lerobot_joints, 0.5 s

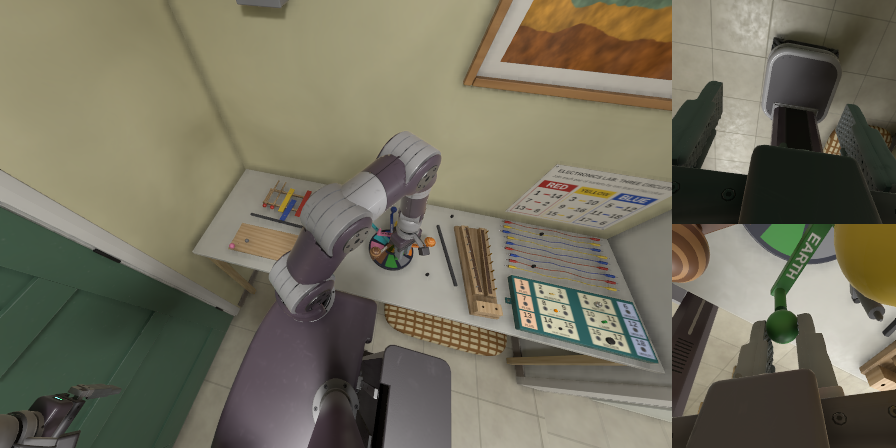R joints 126 33 35 93 -27 22 -59, -184 -461 177, -13 11 -99, -67 -75 0, 23. L joints -5 23 13 110 0 35 5, 423 159 312, 0 0 -100, 0 -100 0, 94. Torso joints 841. Base. Head -75 58. Camera -41 -68 923, 14 -51 -85, -97 -26 0
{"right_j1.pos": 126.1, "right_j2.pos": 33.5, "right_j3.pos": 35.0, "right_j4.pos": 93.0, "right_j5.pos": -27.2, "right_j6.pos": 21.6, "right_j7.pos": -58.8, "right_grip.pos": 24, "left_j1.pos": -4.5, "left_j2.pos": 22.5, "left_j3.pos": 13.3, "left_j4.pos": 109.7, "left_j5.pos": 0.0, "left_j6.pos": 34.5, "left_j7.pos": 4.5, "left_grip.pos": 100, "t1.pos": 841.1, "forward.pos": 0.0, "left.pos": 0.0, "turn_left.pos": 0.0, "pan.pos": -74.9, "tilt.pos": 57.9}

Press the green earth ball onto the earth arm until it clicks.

{"right_j1.pos": 125.6, "right_j2.pos": 33.5, "right_j3.pos": 35.7, "right_j4.pos": 92.6, "right_j5.pos": -28.6, "right_j6.pos": 21.7, "right_j7.pos": -56.9, "right_grip.pos": 0, "left_j1.pos": -4.5, "left_j2.pos": 22.4, "left_j3.pos": 13.3, "left_j4.pos": 109.8, "left_j5.pos": 0.0, "left_j6.pos": 34.5, "left_j7.pos": 4.6, "left_grip.pos": 100, "t1.pos": 840.8, "forward.pos": -0.2, "left.pos": 0.0, "turn_left.pos": 0.0, "pan.pos": -74.9, "tilt.pos": 57.9}
